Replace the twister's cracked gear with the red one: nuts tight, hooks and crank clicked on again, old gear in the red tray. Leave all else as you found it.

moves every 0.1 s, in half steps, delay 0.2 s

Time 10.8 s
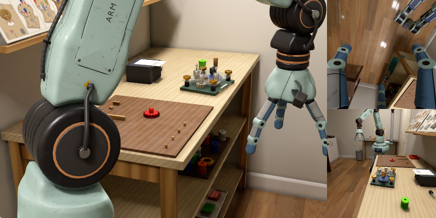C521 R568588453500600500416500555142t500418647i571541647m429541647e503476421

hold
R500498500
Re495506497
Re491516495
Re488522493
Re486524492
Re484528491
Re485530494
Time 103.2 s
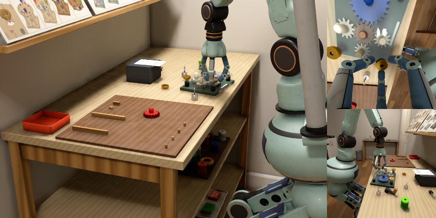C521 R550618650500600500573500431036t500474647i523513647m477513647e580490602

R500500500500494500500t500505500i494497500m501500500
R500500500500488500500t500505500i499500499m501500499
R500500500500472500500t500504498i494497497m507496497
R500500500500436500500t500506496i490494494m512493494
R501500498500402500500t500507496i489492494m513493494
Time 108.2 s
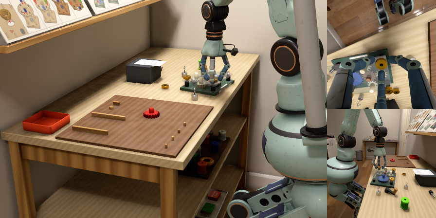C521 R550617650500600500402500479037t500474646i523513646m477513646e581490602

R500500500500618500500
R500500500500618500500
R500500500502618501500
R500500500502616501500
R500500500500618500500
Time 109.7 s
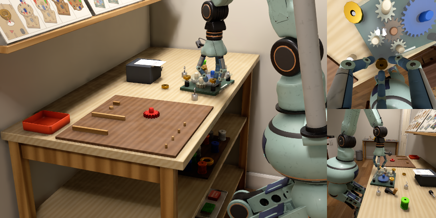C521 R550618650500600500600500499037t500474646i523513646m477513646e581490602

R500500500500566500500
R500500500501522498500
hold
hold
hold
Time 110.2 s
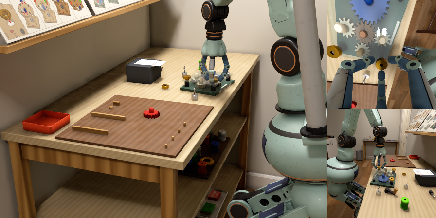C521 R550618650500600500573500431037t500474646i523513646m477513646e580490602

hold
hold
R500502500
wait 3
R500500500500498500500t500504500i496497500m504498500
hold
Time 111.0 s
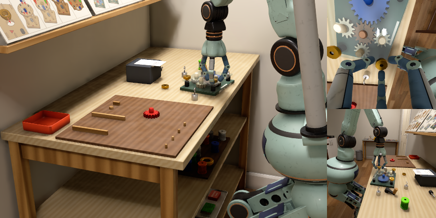C521 R550618650501600500573500431037t500474646i523513646m477513646e580490602

R500500500500498500500t500504500i496497500m504498500
R500500500500496500500t500504500i496498500m504498500
R500500500500486500500t500504500i496498500m504498500
R500500500500472500500t500499500i499500500m504498500
R500500500499436502500t500502499i496497498m503498498
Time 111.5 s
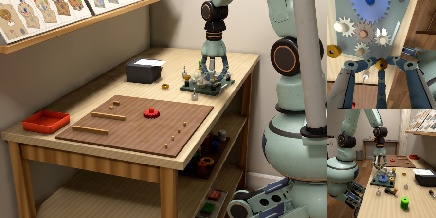C521 R550618650501600500575500434027t500479646i518511647m481511647e580490602

R500500500499402502500t500507497i491494495m509495495
R499500502500384500500t500511496i487491493m512494494
R499500502500384500500i487490493m514494494
R500498500500384500500t500510496
R500498500500382500500
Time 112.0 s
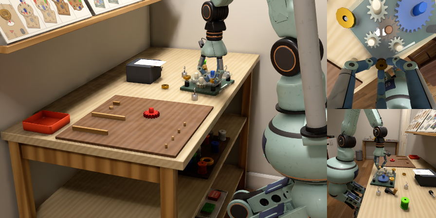C521 R550618650500600500600500507024t500480646i517511646m482509646e580490602

R500498500498382499500m513495494
R500498500498384499500
R500500500500386500500
R500498500500382500500
R500498500498382499500
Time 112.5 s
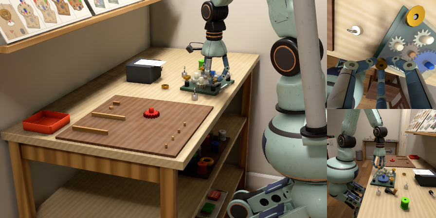C521 R550618650500600500537500593024t500480646i517510646m482510646e580490602

R499500502498382499500
R500498500499384502500
R500498500499382502500
R500500500500382500500
R500498500501384498500
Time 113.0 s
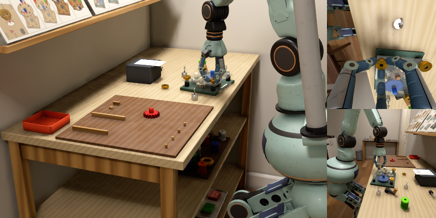C521 R550618650500600500433500574024t500480646i517510646m483510646e581490602

R500498500500382500500
R500500500498384499500
R500498500500384500500
R500498500500384500500
R500498500500382500500
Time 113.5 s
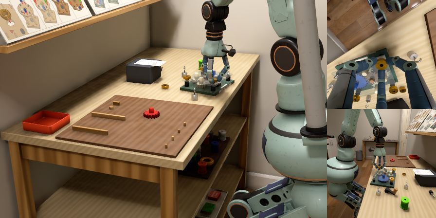C521 R550618650500600500404500472024t500480646i517510646m483510646e580490602

R500498500500380500500
R500498500500382500500
R500498500500390500500
R500500500500432500500
hold
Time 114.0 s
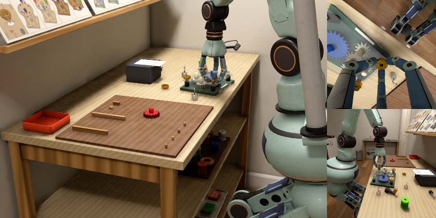C521 R550618650500600500482500402024t500480646i517510646m483510646e581490602

Rt500510495i488490493
R500498500500500500500
Rt500508497i491493495m510496496
Rt500503499i497498499m503498499
R500500500500504500500t500499500i501501500m499500500
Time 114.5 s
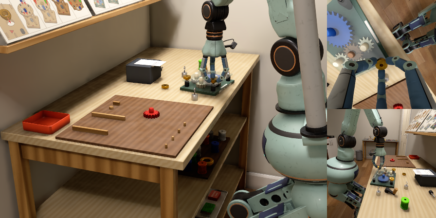C521 R550618650500600500502500400024t500480646i518509646m483510646e581490602

R500500500500514500500t500497500i502502500m497501500
R500500500500530500500t500495500i503502500m496502500
R500500500500566500500
R500500500500600500500i503502500
R500500500500614500500m498501500
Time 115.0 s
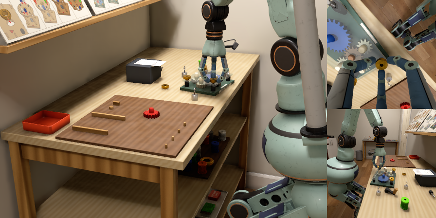C521 R550617650500600500484500401032t500476646i521512647m480512646e581490602

R500500500500616500500
R500500500500618500500
R500500500500616500500
R500500500500618500500
R500500500500618500500
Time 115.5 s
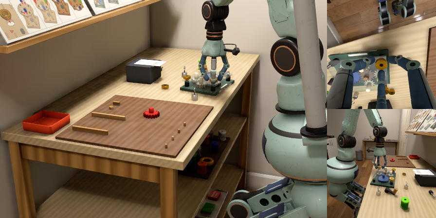C521 R550617650500600500405500468036t500474646i523513647m477513646e581490602

R500500500500616500500
R500500500500616500500
R500500500500618500500
R500500500500618500500
R500500500500618500500
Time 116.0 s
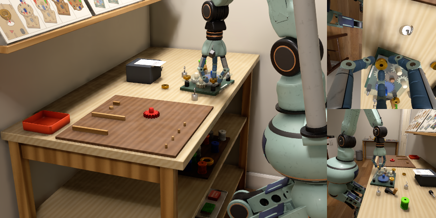C521 R550617650500600500430500572037t500474646i523513647m477513646e581490602

R500500500500618500500
R500500500500618500500
R500500500502616501500
R500500500502616501500
R500500500500616500500
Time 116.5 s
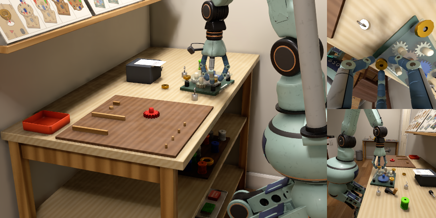C521 R550617650500600500534500594037t500474646i523513647m477513646e581490602

R500500500500618500500
R500500500500618500500
R500500500500618500500
R500500500500616500500
R500500500500618500500
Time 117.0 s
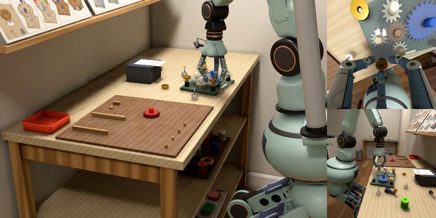C521 R550617650500600500599500511037t500474646i523513647m477513646e581490602

R500500500501610498500
R500500500501568498500
hold
hold
R500500500500500500500
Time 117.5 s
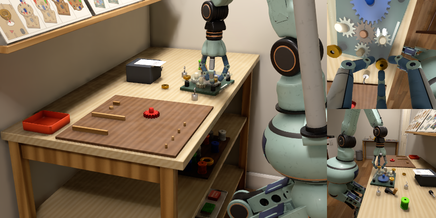C521 R550618650500600500573500432037t500474646i523513647m477513646e580490602

hold
Rt500505500i495497500m504498500
hold
R500500500500498500500t500505500m504498500
R500500500500496500500t500505500i495497500m504498500
R500500500500494500500t500499500i499500500m504498500
R500500500500488500500t500503499i496497498m504498498
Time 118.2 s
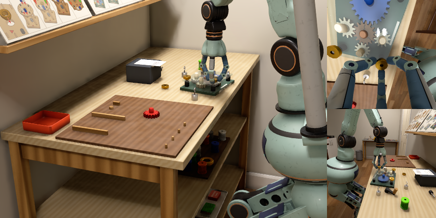C521 R550618650500600500573500432028t500479647i519511647m481511647e580490602

R500500500500474500500t500507497i491494495m509495496
R500500500500436500500t500512495i486491492m513493493
R500498500500400500500m513493493
R500498500500386500500
R500498500500384500500m513494494
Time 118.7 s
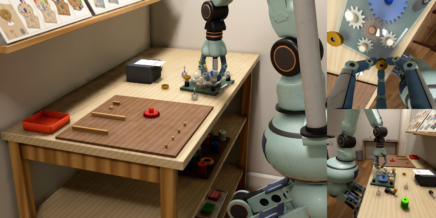C521 R550618650500600500593500464024t500480646i517511646m482509646e580490602

R500498500500384500500m513495494
R500498500498384499500
R500496500498384499500
R500496500499384502500
R500496500499384502500
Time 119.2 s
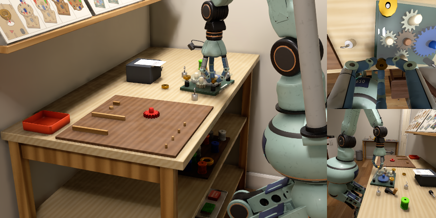C521 R550617650501600500574499568024t500480646i517511646m482509646e581490602

R499496502500384500500i488490494
R499496502500382500500
R500496500500384500500
R500496500500382500500
R500496500500382500500
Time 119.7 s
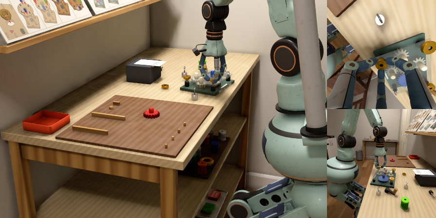C521 R550617650500600500473500596024t500480646i517510646m482509646e581490602

R499496502500384500500
R499496502501382498500
R500496500501384498500
R500496500500382500500
R500498500498384499500
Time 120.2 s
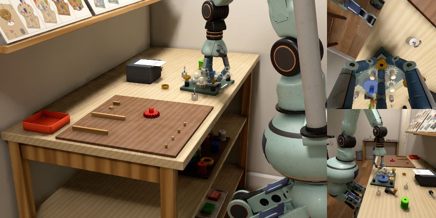C521 R550617650500600501401500517024t500480646i518510647m483510646e581490602

R500500500498382499500
R500500500500382500500
R500500500500382500500
R500498500500384500500
R500498500500392500500
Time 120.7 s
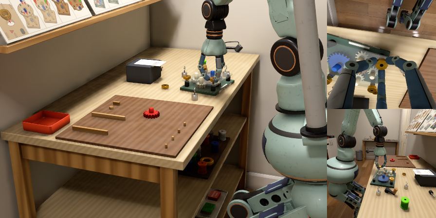C521 R550617650500600500441500419024t500480646i518509647m483510646e581490601

R500500500500432500500
R500500500500476500500
hold
hold
R498484499500510500500
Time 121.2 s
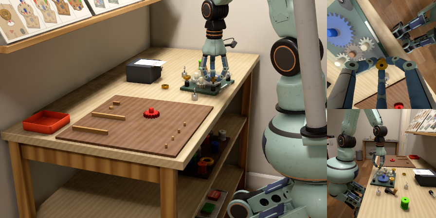C521 R550616650500600500501500400024t500480646i518509647m483510646e581490601

R492470498500522500500
R479472498500550500500
R468482496500580500500i487492493
R461492497500592500500
R459500496500594500500
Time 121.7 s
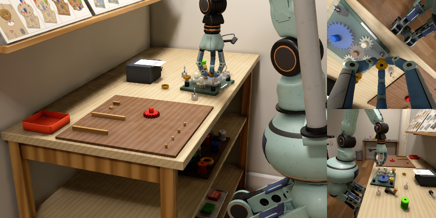C521 R546611650500600500472500404024t500480646i518509647m483510646e583489599

R459504496500596500500
R459506496500596500500
R460510494500596500500i487493493m511493494
R461510497502596501500
R461512497501596503500
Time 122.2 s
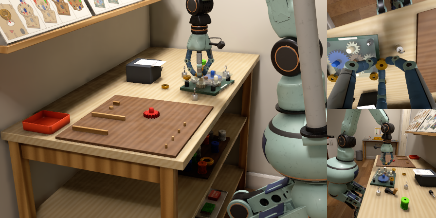C521 R535612649501600500407501463024t500480646i518509646m483511646e579490601

R462514495501596503500
R462516495500598500500
R462518495499600502500
R463520496501600503500i487494494m511492494
R465522497502598501500
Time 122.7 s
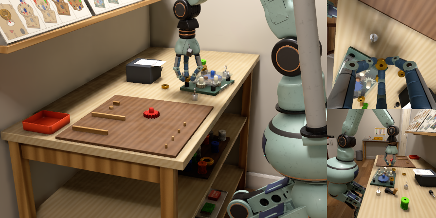C521 R524616648501600500415501552024t500480646i517509646m483511646e572494605

R465524497500598500500
R471530496499596502500
R477534497501576503500
R485534499502550501500
R493530501500526500500
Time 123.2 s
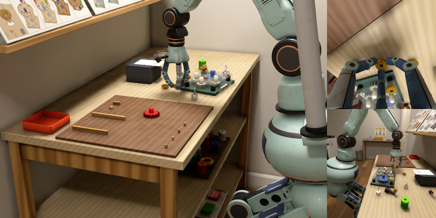C521 R515623647500600500490500599024t500480646i517510646m482510646e564499609

R498522499
R500510500
hold
hold
Rt500505497i494496497m506496497
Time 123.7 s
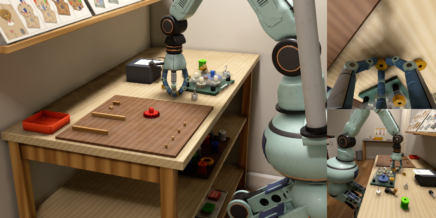C521 R514629647500600500507500600024t500480646i517510646m482510646e559502612

Rt500499500i499500500m501500500
Rt500498500i502501500m498501500
R500498500t500496500i504502500m497502500
R500482500500508500500t500494500i506504500m494503500
R502462501502524501500i506503500m495503500
R505452507502562501500i504502500m497502500
R509454514500596500500
R512460520500612500500
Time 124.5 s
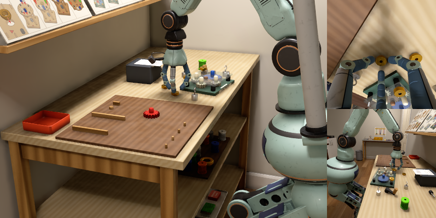C521 R514623647500600501522499598038t500473646i523513646m476513646e562500610

R517464527500616500500
R521472532500614500500
R524478536500614500500
R525482538500616500500
R525486538501610498500
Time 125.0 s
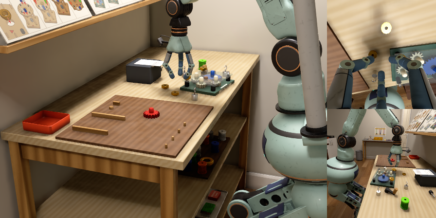C521 R519614654500600500596500528040t500472646i524514646m475514646e568496609

R524490536501594498500
R521494532500574500500
R514498521500542500500
hold
hold
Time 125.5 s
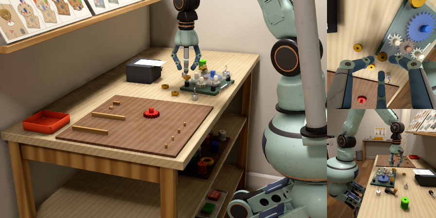C521 R525610664500600500583500445040t500472646i524514646m475514646e570496611

hold
R500518500
R501534498
R499538497
R500530500
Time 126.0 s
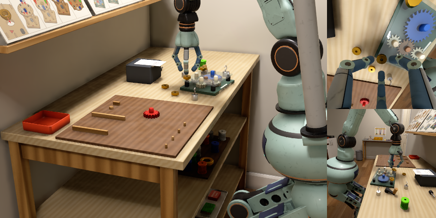C521 R525613664500600500582500443040t500472646i524514646m475514646e570497612

R500518500
hold
hold
hold
Rt500505500i496498500m504498500
R500500500503498499500
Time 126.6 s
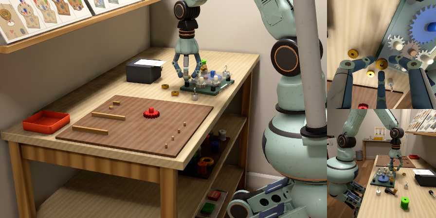C521 R525619664500600500582500443040t500472646i524514646m475514646e567499614

Rm504498500
R500500500500498500500t500505500i496498500m504498500
Ri496498500m504498500
R500500500500494500500t500499500i496498500m504498500
R500500500500486500500t500499500i501500500m504498500
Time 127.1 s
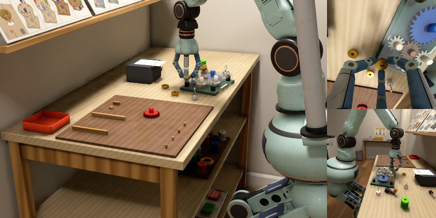C521 R525619664500600501583500444029t500478647i520511646m480511646e567498614

R500500500500472500500t500505498i496497498m504498498
R500500500500436500500t500512496i488493494m511494494
R500500500498402499500t500513495i486491493m514493493
R500500500498386499500i486490493m514494493
R500500500500382500500t500512495i484489492m516493492
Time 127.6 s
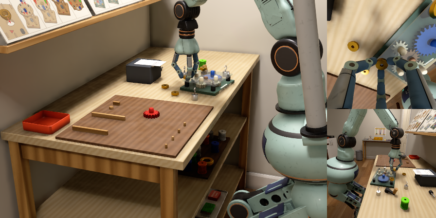C521 R525619664500600501598500479025t500480646i518512646m482509646e567498614

R500498500500382500500t500513494i483488490m519492490
R500500500498384499500t500514494i482488490m520492490
R499500502498382499500
R499498502500382500500
R499498502500384500500
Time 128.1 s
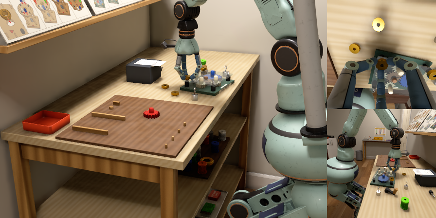C521 R525619664500600500562499578024t500481646i517512646m482508646e567499614

R500500500498384499500
R499500502498382499500
R497498501500384500500t500514493i484487490m521493489
R498498499500382500500
R498500499498384499500
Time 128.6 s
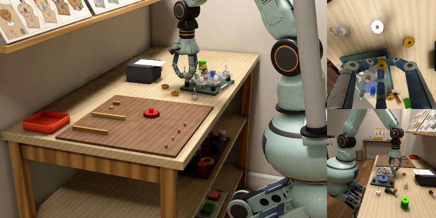C521 R525618664500600500457500590024t500481646i517512646m482508646e567499614

R498500499498384499500
R498498499500382500500
R498498499500384500500
R498500499500384500500
R498500499498382499500m520494490
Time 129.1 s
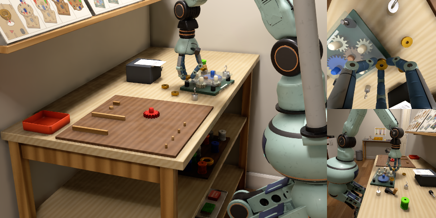C521 R525618664500600501400500501024t500481646i517511646m482509646e567498614

R498498499498384499500
R498498499500384500500
R499498497500384500500
R499500497500382500500
R501500498500392500500
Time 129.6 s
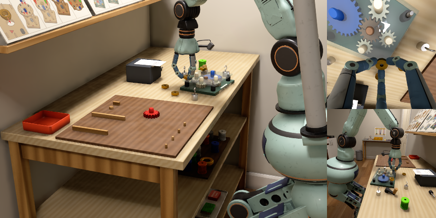C521 R525618664500600500455500411024t500480646i518511646m483509646e567498614

R501498498500432500500
R501498498500476500500
hold
hold
R500500500498502499500t500511495i486491493m515495493
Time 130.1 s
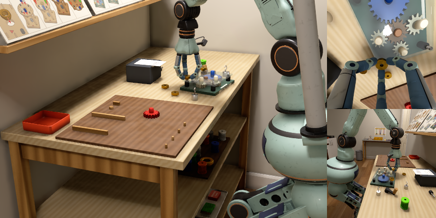C521 R525618664500600501518501402024t500481646i518511646m483510646e568498614

R500500500498506499500t500504498i495497498m505498498
R501498498500516500500t500499500i501500500m499500500
R501500498500530500500t500497500i502501500m497502500
R501500498500566500500t500496500i503502500m497503500
R500500500502598501500m497502500
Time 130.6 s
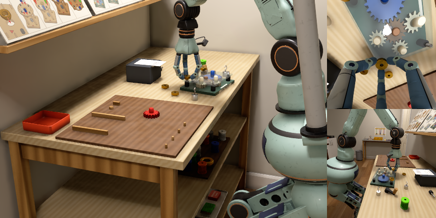C521 R525618664500600500509500400027t500479647i519511647m481510646e567498614

R500500500502614501500m498501500
R500500500500616500500t500498500
R500500500500618500500i501500500m499501500
R500500500500620500500
R500500500500618500500i501500500
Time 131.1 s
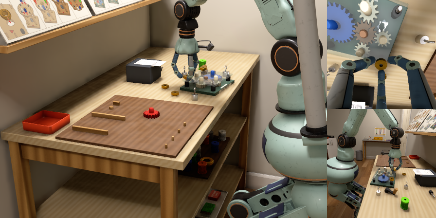C521 R525618664500600500423500436034t500475647i522513647m478512646e568498614

R499500502500616500500
R500500500502616501500
R500500500502616501500
R500500500500618500500
R500500500499618502500m499500500
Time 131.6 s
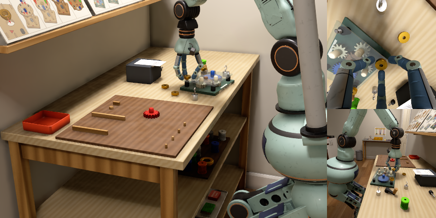C521 R525618664500600501409500541036t500474647i523513647m478513646e567498614

R500500500502618501500
R500500500500616500500
R500500500500616500500
R500500500502616501500
R500500500502616501500
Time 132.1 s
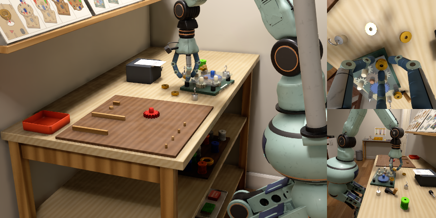C521 R525618664500600500498500600037t500474647i523513647m477513646e567498614

R500500500500614500500
R500500500500618500500
R500500500502618501500
R500500500502618501500
R500500500500618500500
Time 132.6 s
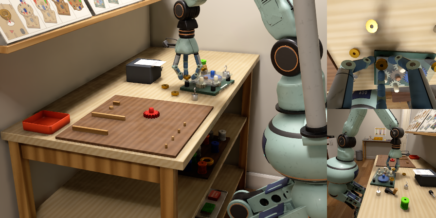C521 R525618664500600500589500546037t500474647i523513647m477513646e567499614

R500500500500616500500
R500500500502608501500
R500500500502566501500
R500500500500524500500
hold
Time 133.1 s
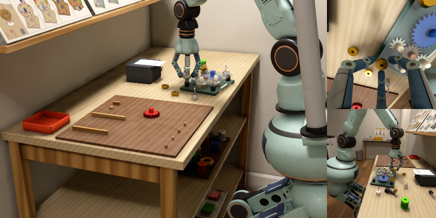C521 R525618664500600500584500446037t500474647i523513647m477513646e568498614

hold
R500500500500498500500t500505500i496497500m504498500
hold
R500500500500498500500t500505500i496498500
R500500500500494500500t500505500i495498500m504498500
